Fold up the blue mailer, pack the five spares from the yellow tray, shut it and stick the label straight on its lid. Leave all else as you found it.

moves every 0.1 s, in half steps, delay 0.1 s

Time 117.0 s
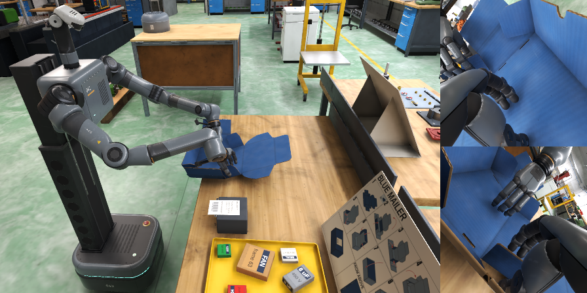C532 R503694511535593510501489599045t517516624i526577625m506578625r485579621e403648469 L488707556519598496499504600050t515484623i527417625m506418624r484416621e408653629

hold
R506506500t500505500m500495500r500495500
Rt500504500i500496500m500495500r500495500
Rt500504500i500496500m500495500r500495500
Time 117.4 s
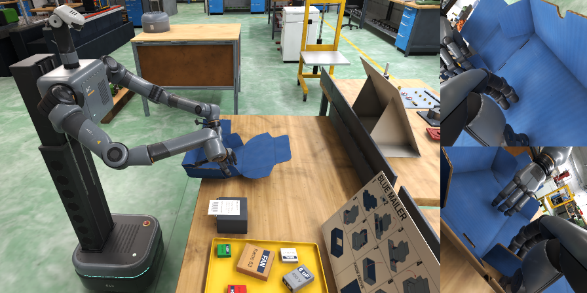C532 R503694510535593510501489599034t517521624i526572625m506572625r485572621e403648469 L488707556519598496499504600050t515484623i527417625m506418624r484416621e408653629

Rt500504500i500496500m500495500r500495500
Rt500504500i500496500m500495500r500495500
Rt500504500i500496500m500495500r500495500
Rt500504500i500496500m500495500r500495500
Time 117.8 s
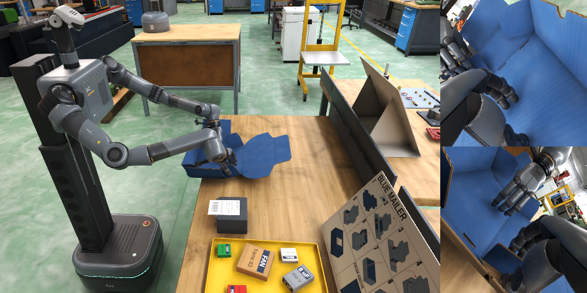C532 R503694511535593510501489599024t517526624i525567625m506565625r486566621e403648469 L488707556519598496499504600050t515484623i527417625m506418624r484416621e408653629

Rt500504500i500496500m500495500r500495500
Rt500505500i500496500m500495500r500495500
Rt500505500i500495500m500495500r500495500
Rt500505500i500495500m500495500r500495500
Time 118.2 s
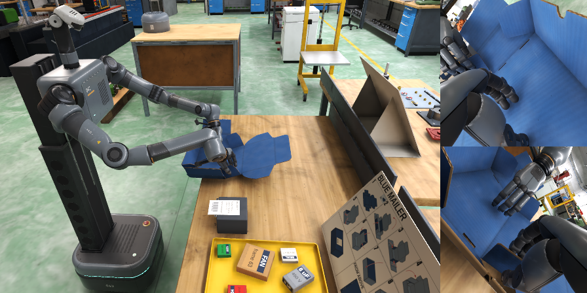C532 R503694511535593510501489599013t517531624i525562625m506559625r486560621e403648469 L488707556519598496499504600050t515484623i527417625m506418624r484416621e408653629

Rt500505500i500495500m500495500r500495500
Rt500505500i500495500m500494500r500495500
Rt500505500i500495500m500495500r500495500
Rt500505500i500495500
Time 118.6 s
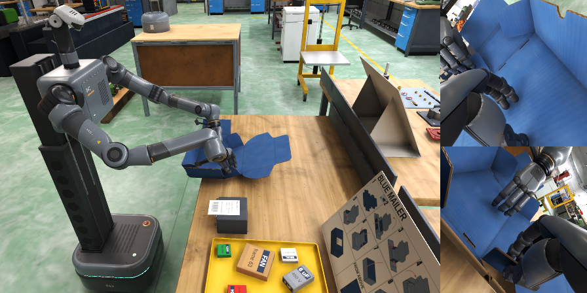C532 R503694511535593510501489599002t517536624i524556625m506554625r487554621e403648469 L488707556519598496499504600050t515484623i527417625m506418624r484416621e408653629

Rt500503499i500499500m500498499r500495500
Rt501507497i500498498m500497498
Rt501511495i500496497m500496497r500498499
Rt501513496i500495498r500497499
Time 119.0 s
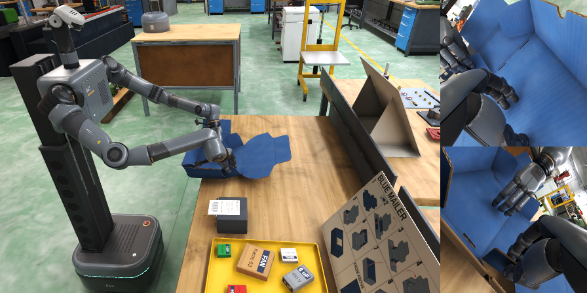C532 R503694511535593510501489599000t517537623i524554624m506553625r487551622e403648469 L488707556519598496499504600050t515484623i527417625m506418624r484416621e408653629

Ri500496499
Rr500498499
Rm500496498r500497498
Rt502511496
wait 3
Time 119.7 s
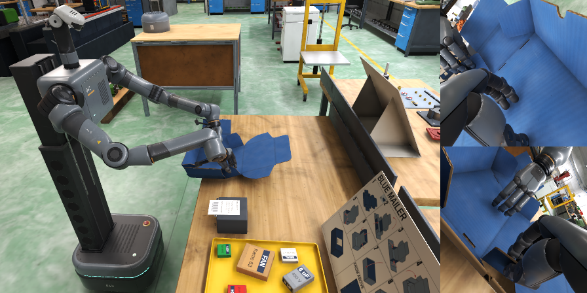C532 R503694511535593510501489599000t517538623i524554624m506553625r487551621e403647469 L488707556519598496499504600050t515484623i527417625m506418624r484416621e408653629

hold
R506506500
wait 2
R500504504498502502500
R489500511492504501500
R479498517486508499500
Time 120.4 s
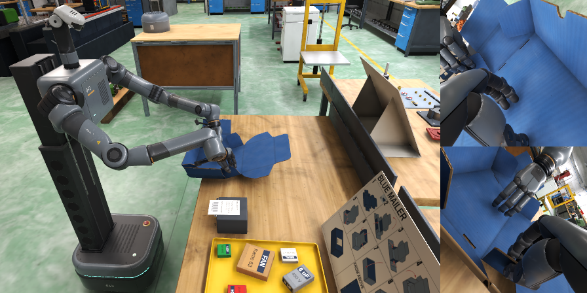C532 R502693511535593507502491600000t517537623i524553624m506553624r487551621e402649468 L488707556519598496499504600050t515484623i527417625m506418624r484416621e408653629

R472500522484514499500t502512496i500497499r500499499
R468506524484522497500
R466512528486528497500
R468518528490532495500
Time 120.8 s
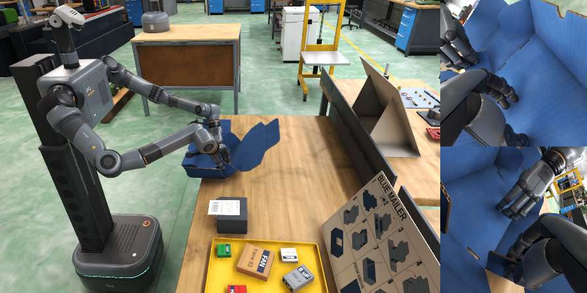C532 R495693516538592492516502599000t516537623i524552624m506553624r487553621e394655464 L488707556519598496499504600050t515484623i527417625m506418624r484416621e408653629

R472524524493534491500
R476526522495534490500
R481530521497534490500
R487528517499530490500
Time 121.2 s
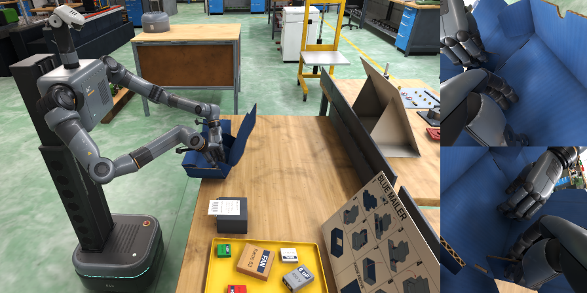C532 R489696521542588479539503592000t515537623i524552624m506553624r487554621e386663466 L488707556519598496499504600050t515484623i527417625m506418624r484416621e408653629

R491526511501522492500
R496520506500514496500
R500514502500508500500
hold
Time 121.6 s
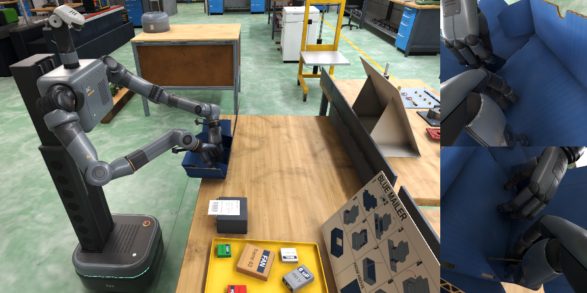C532 R487698522544586474549501587000t515537623i524552624m506553624r487554621e381667468 L488707556519598496499504600050t515484623i527417625m506418624r484416621e408653629

Rt504512496i500499500m500497499
hold
L501528508t502506501i500499501m500498501r500499500
L501510508t502514502i501491502m500490501r499492501
L499490510500496504500t502520501i502483500m500483500r499486500
L495470512498492506500t501522499i502482499m500482499r499486499
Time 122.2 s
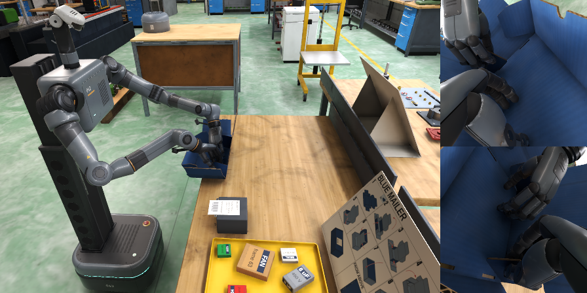C532 R488698523544586474549501587000t516538623i524553624m506553624r487554621e381667469 L488707557518598497499504600063t516492625i527412627m506412626r484412622e408653630

L493446518495484508500t500514498i501489498r499488499
L486436525493476512500
L482434533491472513500
L483432537491470515500
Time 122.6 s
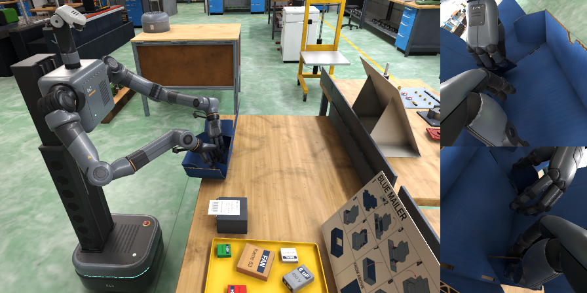C532 R488698522543586474550501587000t516538623i524553624m506553625r487553621e381667469 L486696562512599495484507599095t517509623i529397625m506397624r482397621e404652638

L483434539491468515500
L483436537489468515500
L483442541489470515500
L483452547489470515500
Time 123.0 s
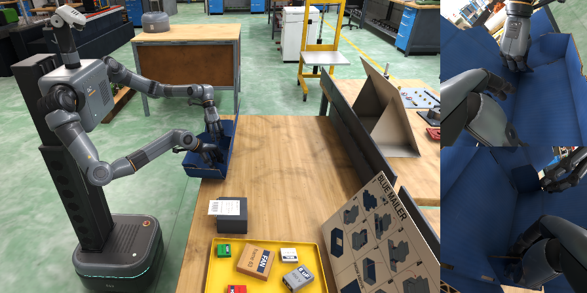C532 R488698522543586474550501587000t516538623i524554624m506553625r487553621e381667469 L482682570503599489461512591096t516510623i529397625m506397624r482397621e399651646

Rt504511497i500497499m500496499 L484468553489470517500
L486480559489470517500
L488488563489470515500
L488490565489468515500
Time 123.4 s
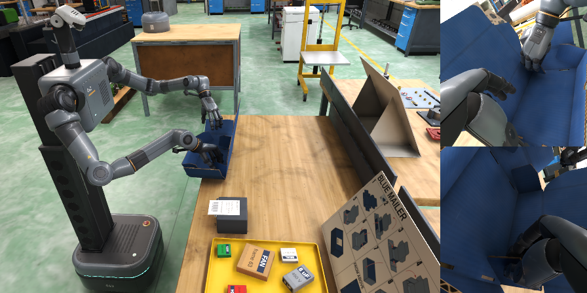C532 R488698522543586474550501587000t517538623i524553624m506553625r487553621e381667469 L478675582494598480440513579096t516510623i529397625m506397624r482397621e390650654

L488490565489470515500
L488492565491470515500
L486492565491470515500
L486490565489470515500
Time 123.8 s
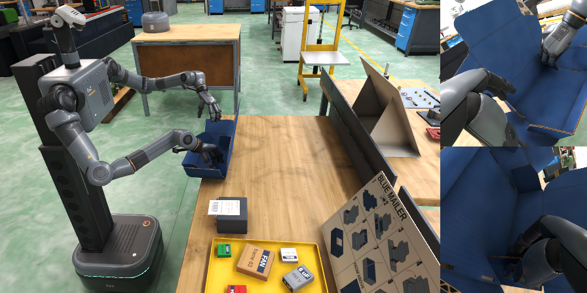C532 R488698522543586474550501587000t517538623i524554624m506553625r487553621e381667469 L475673596489595471422510562096t516510623i529397625m506397624r482397621e381649660

L486490563489470515500
L488492565489468515500
L486494563489470515500
L486498563489470515500
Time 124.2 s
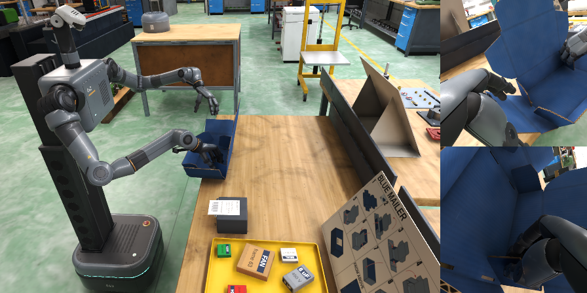C532 R488698522543586474550501587000t517538623i524554624m506553625r487553621e381667469 L472670609487591460409505541096t516510623i529397625m506397624r482397621e372648664

L486516555489470517500
L487544543489470517500
L490570531491472515500
L491584519491474513500
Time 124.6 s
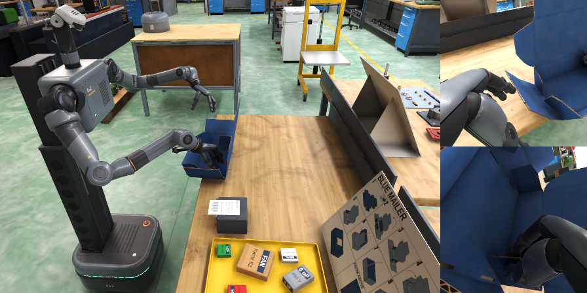C532 R488698522543586474550501587000t517538623i524554624m506553625r487553621e381667469 L469676620486585449402496520096t516510623i529397625m506397624r482397621e364650664

L491580511493478510500
L493562508495484508500
L498540504498490506500
L500518500
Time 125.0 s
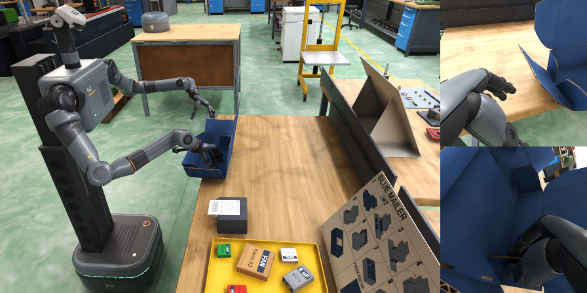C532 R488698522543586474550501587000t517538623i524554624m506553625r487553621e381667469 L467690622488581443401490506096t516510623i529397625m506397624r482397621e360655662

hold
hold
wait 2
L498498500
L496496498
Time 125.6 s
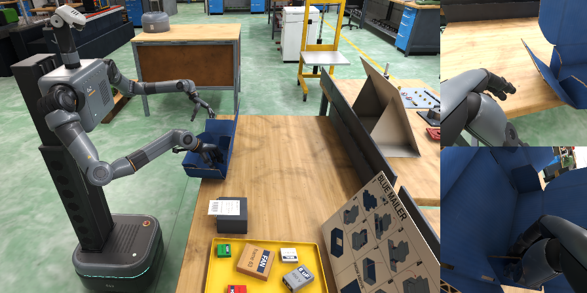C532 R488698522543586474550501587000t517538623i524554624m506553625r487553621e381667469 L467692622488581443401489505096t516510623i529397625m506397624r482397621e359655661

hold
L500498498
hold
hold
L505494478500500498500t500498500i500501500m500502500r500501500
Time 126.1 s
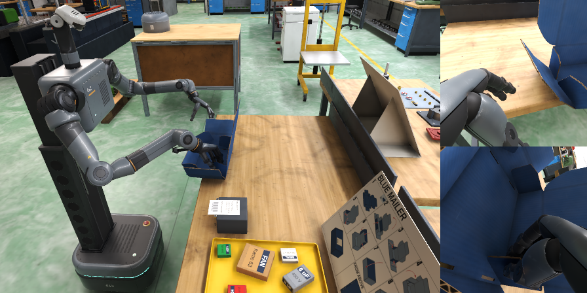C532 R488698522543586474550501587000t517538623i524554624m506553625r487553621e381667469 L467691622488581443401489505096t516510623i529397625m506397624r482397621e359655662

L511490457502502496500
L512484437507502492500i500501500m500501500r500501500
L509478426509500489500
L499470424513494483500
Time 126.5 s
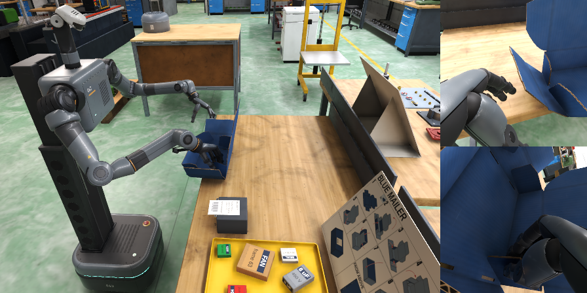C532 R488698523543586474550501587000t517538623i524554624m506553625r487553621e381667469 L469688610492584446400494506093t517508623i529399625m506398624r482398621e361657660

L491468425518488477500
L488480435518486471500
L490496447516486469500
L489512459514484469500
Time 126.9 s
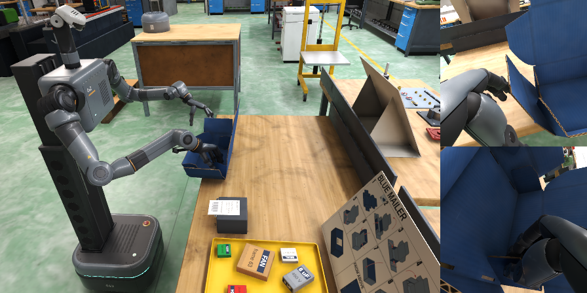C532 R488698522543586474550501587000t517538623i524554624m506553625r487553621e381667469 L467683597514589457401514496093t517508623i529399625m506398624r482398621e356663653

L490520465514484469500
L492524467514486467500
L492524467516486467500
L492524467516484471500
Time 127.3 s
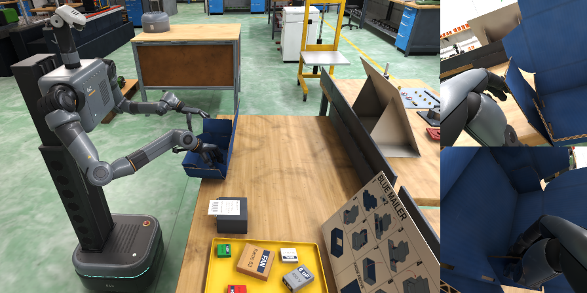C532 R488698523543586474550501587000t517538623i524554624m506553625r487553621e381667469 L466687591540586469408538487093t517508623i529398625m506398624r482398621e344673637

L494524464518484475500
L501520462523484491500
L507512462524482508500e526516444
L510508469519484511500e540512475
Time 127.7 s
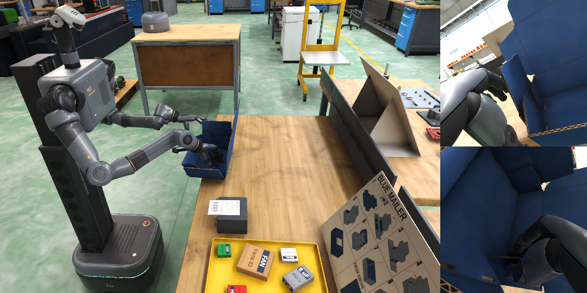C532 R488698522543586474550501587000t517538623i524554624m506553625r487553621e381667469 L466690584549586488414547482093t517508623i529398625m506398624r482398621e341679618

L509506479515488509500e535508488
Le520504495
L502500496504498502500
hold
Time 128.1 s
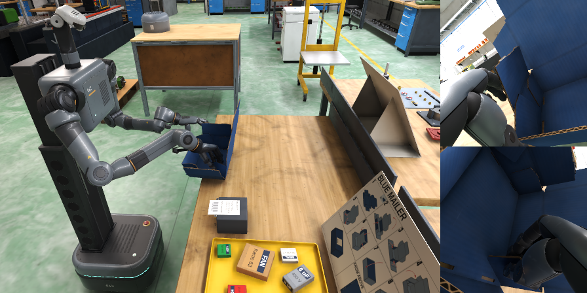C532 R488698522543586474550501587000t517538623i524554625m506553625r487552621e381667469 L467691581546589496413545480093t517508623i529398625m506398624r482398621e346680617

hold
R500508498t504514495i500495497m500495497r500497498
R498512498t505525489i499489494m500491495r500495498 Li500501501
R498518498t506533483i499484492m500489494r500495498
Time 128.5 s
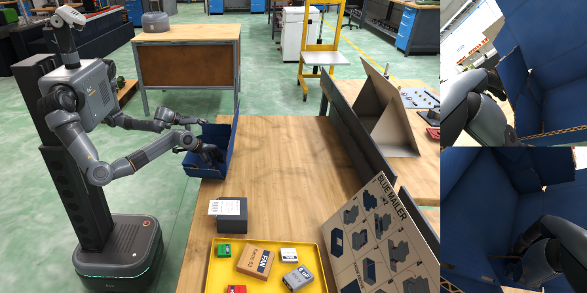C532 R488698522543586474550501587000t517539623i524553624m506552624r487552620e381667469 L467691581546589497413545481093t517508623i529398625m506398624r482398621e346680616

R496522498
R496524496
R498524496i499483492
R498526494
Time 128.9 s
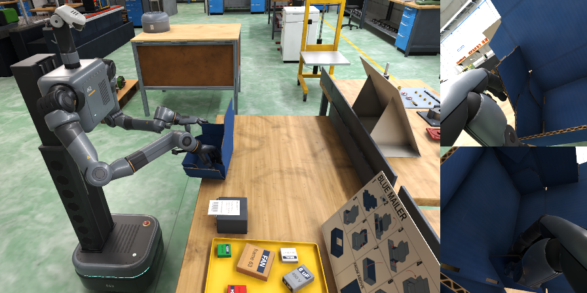C532 R487700523544586474549501587000t517540623i524554624m506552624r487550620e380668469 L467691581546589497413545481092t517508623i529399625m506398624r482398621e346680616

R496528494
R496532494
Rt505532483i499482491r500498499
hold
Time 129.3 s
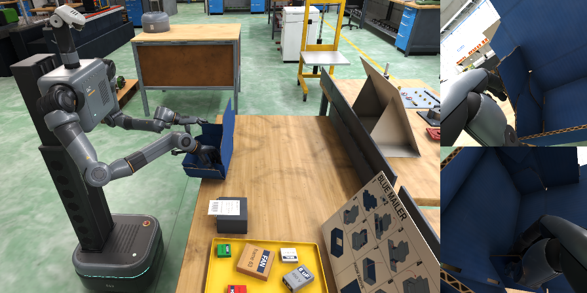C532 R486700523545585474550500587000t516540623i524554624m506552624r487551620e379668469 L467691581546589497413545481092t517508623i529399625m506398624r482398621e346680616

hold
R498532494 L512502507498500504500e513498513
R498536494 L521500511497500508500e529498522
L529500510497500508500i500500499e535500514
L534500502500500506500e536502502
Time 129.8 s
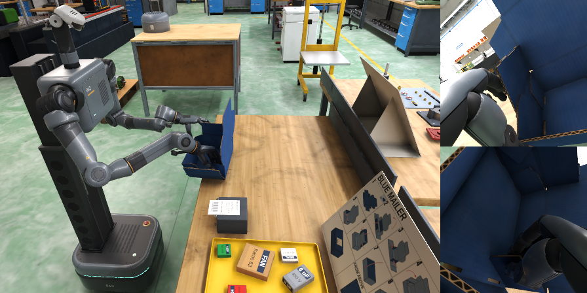C532 R486701523545585474550500587000t516540623i524554624m506552624r487551620e379668469 L469690582543590495411542480092t517508623i528400625m506398624r482398621e351680619

R498538494 L536500496500498506500e542500507
L536500496498498506500t500500501e542498507
L534502498i500499500
L532502498500500504500
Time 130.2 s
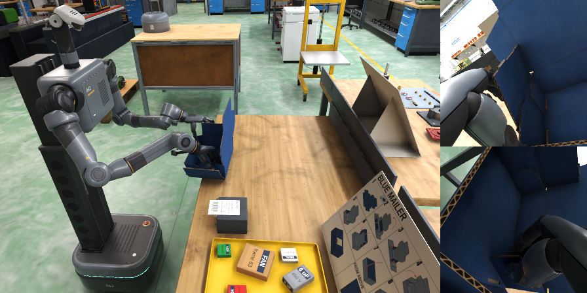C532 R486701523545585474550500587000t516540623i524554624m506552624r487551620e379668469 L475690582540591494410538479094t516510623i529399624m506398624r482398621e359679620

L522502497500500504500t501497501
L512504499
Lt501496501
Lt501496501
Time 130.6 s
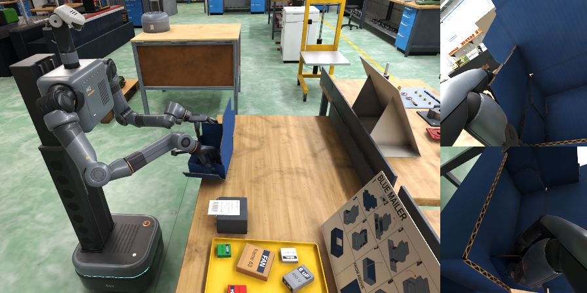C532 R486701523545585474550500587000t516540623i524554624m506552624r487551620e379668469 L478690582538592494409536479095t517510623i529399624m506398624r482398621e361679619

L508504499t501496501
L509506493504506496500t501496501
L511508487508512495500t501496501
L509512481515518493500t501496501
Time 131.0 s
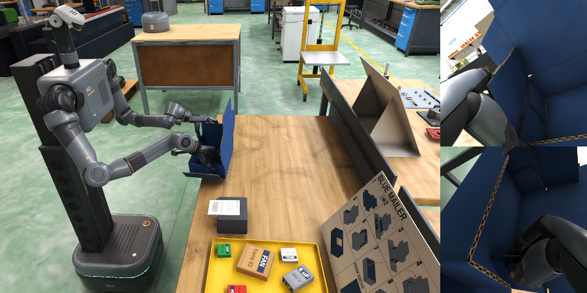C532 R486701523545585474550500587000t516540623i524554624m506552624r487551620e379668469 L479690581540591495409539484094t517509623i529399624m506398624r482398621e361679620

L512514477521518491500
L509514481529512492500
L505514480534506494500t501496500
R498540496 L505514478536506494500t501495500i500501501
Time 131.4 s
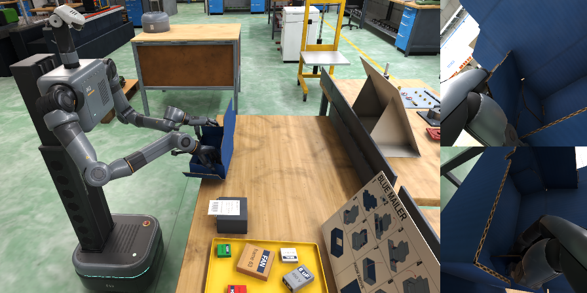C532 R486701523545585474550500587000t516540623i524554624m506552624r487551620e379668469 L479691579546588510411546500094t517508623i529397624m506398624r482398621e363678622

R498540494 L506514474536510496500
L504514472534516500500t500496501i500503501
L504512468530520504500i500504501
L504512466523528512500i499505501e526490524
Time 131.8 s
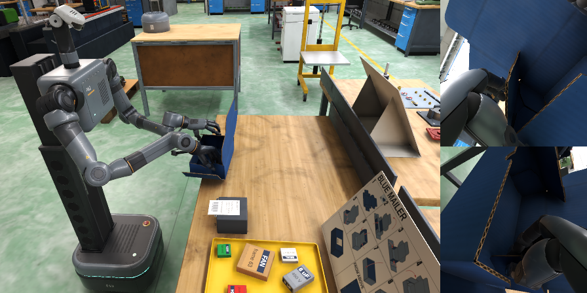C532 R486701523545585474550500587000t515540623i524554624m506552624r487551620e379668469 L479692576549583527413547516093t517507623i529396624m506398624r482398621e366678622

L506510468515534519500
L508508476504532524500i499506502
L507508480498526528500
R500540496 L507508484498520526500
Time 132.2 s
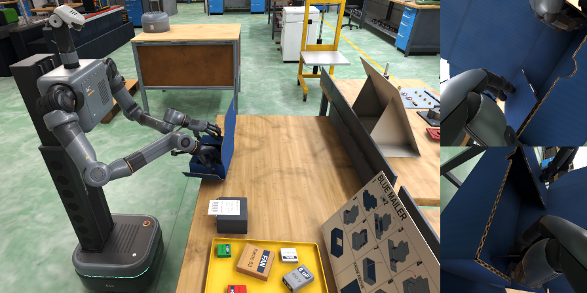C532 R486701523545585474550500587000t515540622i524554624m506552624r487551620e379668469 L479692571543588522413533537093t516508623i529398625m506398624r482398621e372675627

L507506486499514520500i500505501
L507506490499508512500
R498540496 L506506496
L506508498500500504500t501495501
